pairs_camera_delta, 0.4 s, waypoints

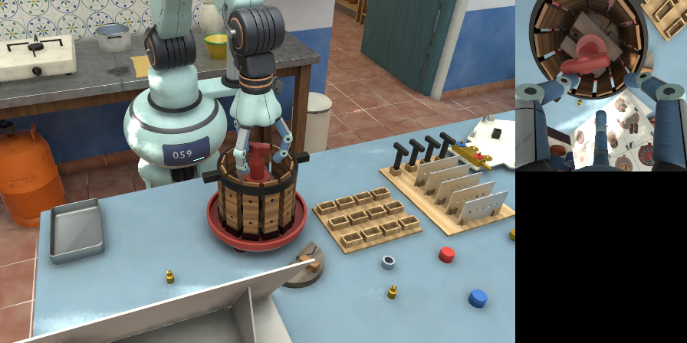R -4 -30 824, 0 81 59, 53 50 -68, 68, tips 0 -42 147, 36 21 146, -36 21 146. Base. Camera 687, 1 -81 -59

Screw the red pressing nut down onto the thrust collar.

position x=+3 y=-35 z=+15 rotation rx=-0.1 ry=+0.1 rz=+0.0 grip=+1 thumb thumb_x=+0 thumb_y=+0 thumb_z=-1 index index_x=+0 index_y=+0 index_z=+0 middle middle_x=-1 middle_y=+1 middle_z=+0 | base forward=+0 left=+0 turn_left=+0.0
